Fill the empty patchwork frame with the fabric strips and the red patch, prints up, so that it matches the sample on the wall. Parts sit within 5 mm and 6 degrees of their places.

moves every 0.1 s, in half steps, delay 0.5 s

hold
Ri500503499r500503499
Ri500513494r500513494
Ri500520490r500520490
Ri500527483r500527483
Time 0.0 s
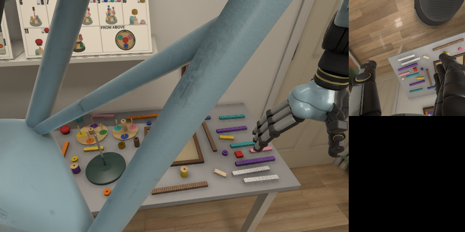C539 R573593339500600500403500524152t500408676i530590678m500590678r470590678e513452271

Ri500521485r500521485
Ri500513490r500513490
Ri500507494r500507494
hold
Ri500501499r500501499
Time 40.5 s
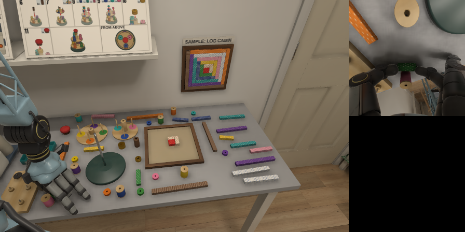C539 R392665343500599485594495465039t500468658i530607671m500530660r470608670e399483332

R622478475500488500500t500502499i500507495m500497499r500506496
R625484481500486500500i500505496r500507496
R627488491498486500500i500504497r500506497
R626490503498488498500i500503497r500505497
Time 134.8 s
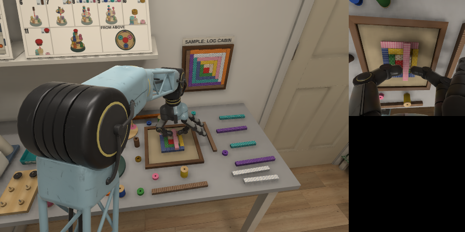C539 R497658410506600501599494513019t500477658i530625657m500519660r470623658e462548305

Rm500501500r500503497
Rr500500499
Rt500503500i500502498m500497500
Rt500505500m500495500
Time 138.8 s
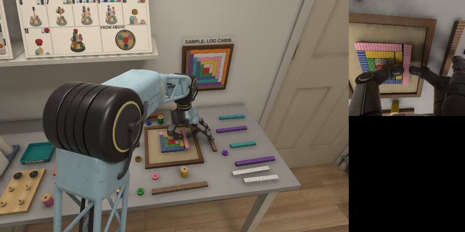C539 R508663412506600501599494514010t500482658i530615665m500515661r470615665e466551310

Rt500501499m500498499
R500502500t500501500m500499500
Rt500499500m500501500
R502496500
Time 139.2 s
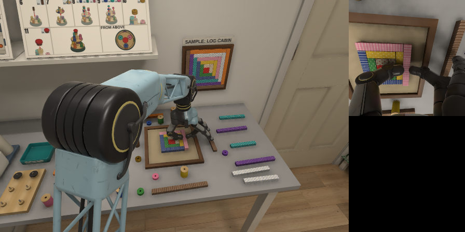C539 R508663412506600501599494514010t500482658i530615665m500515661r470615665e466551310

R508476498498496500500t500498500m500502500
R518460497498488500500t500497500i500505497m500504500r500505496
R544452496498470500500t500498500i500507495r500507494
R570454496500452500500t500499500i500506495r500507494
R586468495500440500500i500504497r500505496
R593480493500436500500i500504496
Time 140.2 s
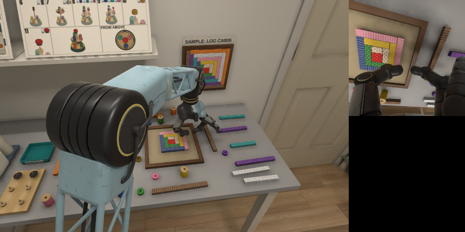C539 R519653411506600502591494540017t500479658i530621661m500519661r470622659e472550307

R597504493500434500500
R599508493500432500500
R597514493502434500500
R591520493502440500500
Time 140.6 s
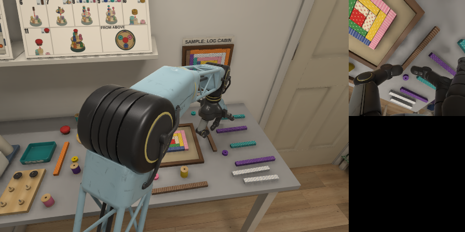C539 R542650409504600505556494583017t500479658i530624657m500519661r470625657e484553308

R570528496500452500500
R546538498500468498500e531524516
R522530499500484498500e509514513
R508514500e500504506
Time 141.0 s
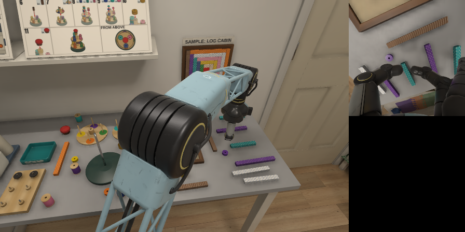C539 R563652408500600506509494599017t500479658i530624657m500519661r470624657e498559310

R502502500e498500502
Re498498500
hold
hold
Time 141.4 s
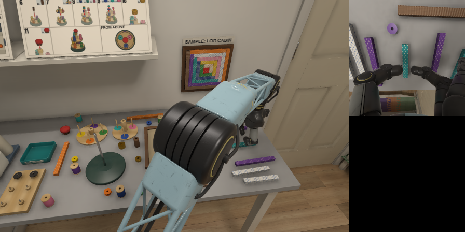C539 R574658407499600506483494598017t500479658i530624657m500519661r470624657e506565313

R500502498
R500512498
R498524500502498502500
R498530502
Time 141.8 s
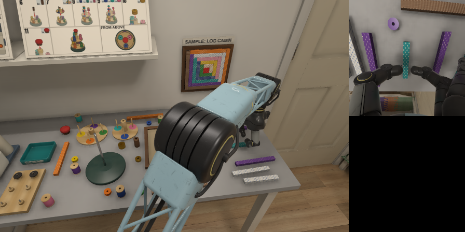C539 R574659407499600506483494598017t500479658i530624657m500519661r470624657e506565313

R500526500
R500518500
R500510500
R500504500
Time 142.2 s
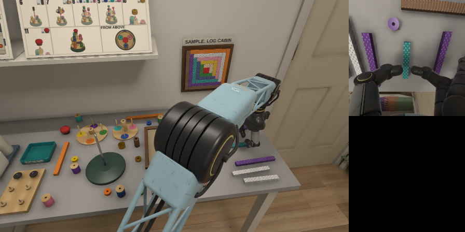C539 R574661407499600506483494598017t500479658i530624657m500519661r470624657e506565313

hold
hold
Rt500502500m500497500
Rt500505500m500494500
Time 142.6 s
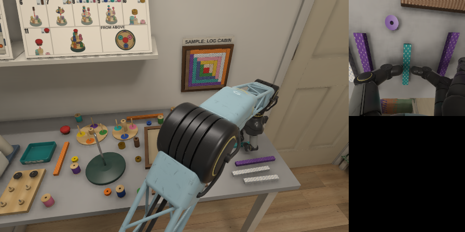C539 R574666407498600507482493598017t500479658i530624657m500519661r470624657e507566314

Rt500505500
Rt500504500m500494499
Rt500500499m500497498
Rt500502498i500496503m500494497r500498502
Ri500493506m500494496r500495504
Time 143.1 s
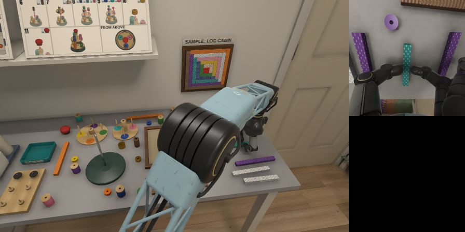C539 R574666407498600507482493598013t500480658i530624657m500516661r470624657e507566314

Rt500504498i500492506m500493497r500493506
Rt500505497i500492506m500492496r500493506
Ri500492506r500492506
Rt500506497i500492505m500491495
R500498500i500492505r500495504
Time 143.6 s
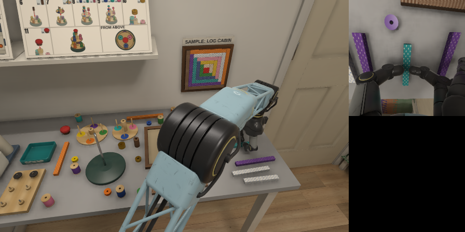C539 R574666407498600507482493598010t500481658i530621660m500514660r470622659e507566314

R496482498t500505497i500492505m500492496r500492505
R488462495498502500500t500504498i500492505m500494497
R458444492t500503498i500492504m500495498r500497502
R429442486i500496502r500498501
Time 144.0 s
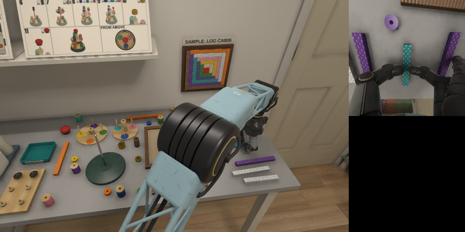C539 R574666407498600507482493598010t500481658i530612667m500514660r470613666e507566314

R403450479i500501500m500496498r500500499
R387468478500502500500i500505498r500502498
R379482475t500502499i500506497
R377488475i500506496m500497499r500504497
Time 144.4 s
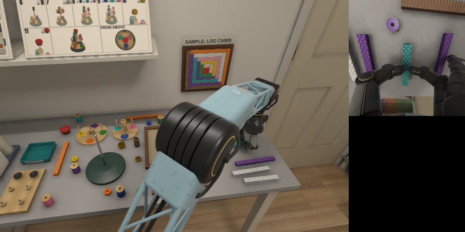C539 R572661406498600506483493598010t500481658i530604672m500514660r470606671e504563311

R379494475i500506496r500504498
R379498475i500505497r500504498
R379504475498502500500i500504498r500503498
R379508475i500502498r500502498
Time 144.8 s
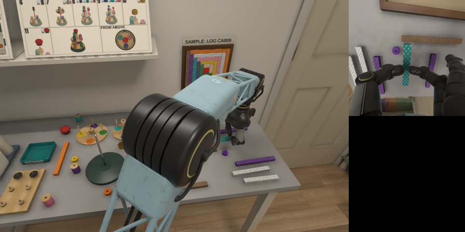C539 R547651401499600507484493598010t500481658i530606671m500514661r470607670e489551301

R385516478500502502500i500501499r500502498
R399524481
R429532486i500502499r500502499
R460534492
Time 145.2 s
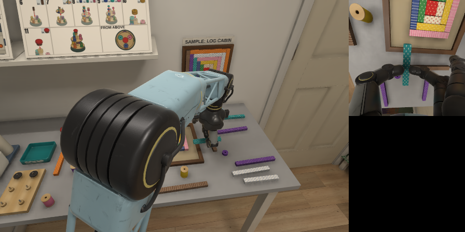C539 R521651396500600507485493599010t500481658i530613667m500514661r470612667e476544291

R484522497
hold
hold
hold
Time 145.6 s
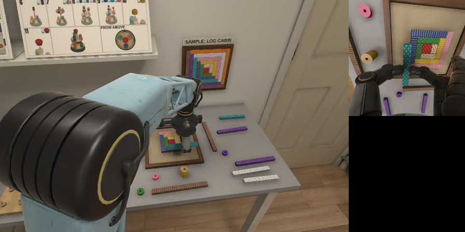C539 R499656392500600507486493599010t500481658i530614665m500514661r470614665e468541285

R500506498502502502500
R502512498
R502518500502500500500
R500520502
